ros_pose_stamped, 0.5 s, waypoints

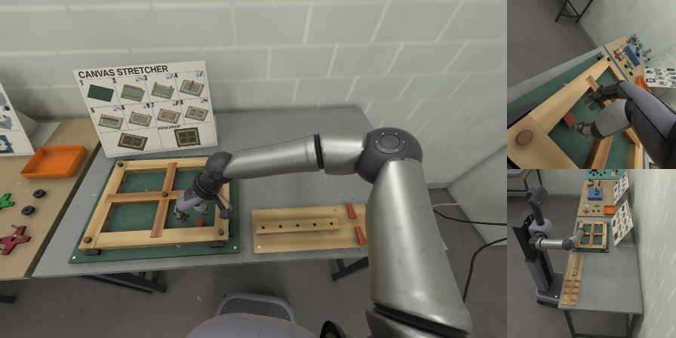R 326 192 68, -4 -1 -100, -27 96 0, 31, tips 12 18 105, 20 62 106, 6 61 105, -8 34 56. Base. Head 7 53. Camera 124 8 581, 59 7 -80, 12 -99 0
pose: {position: {x: 0.3257, y: 0.1919, z: 0.0678}, orientation: {x: 0.136, y: -0.991, z: 0.003, w: 0.018}}
gripper: {position: 0.0308}
thumb: {thumb_x: 0.0121, thumb_y: 0.0177, thumb_z: 0.1047}
index: {index_x: 0.0204, index_y: 0.0616, index_z: 0.1058}
middle: {middle_x: 0.0055, middle_y: 0.0607, middle_z: 0.1049}
ring: {ring_x: -0.0083, ring_y: 0.0339, ring_z: 0.0556}
base: {forward: 0.0000, left: 0.0000, turn_left: 0.000}
head: {pan: 0.115, tilt: 0.930}

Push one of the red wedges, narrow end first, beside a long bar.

pose: {position: {x: 0.3263, y: 0.1920, z: 0.0639}, orientation: {x: 0.103, y: -0.995, z: 0.002, w: 0.012}}
gripper: {position: 0.0309}
thumb: {thumb_x: 0.0122, thumb_y: 0.0176, thumb_z: 0.1047}
index: {index_x: 0.0204, index_y: 0.0610, index_z: 0.1058}
middle: {middle_x: 0.0056, middle_y: 0.0607, middle_z: 0.1048}
ring: {ring_x: -0.0083, ring_y: 0.0339, ring_z: 0.0557}
base: {forward: 0.0000, left: 0.0001, turn_left: 0.000}
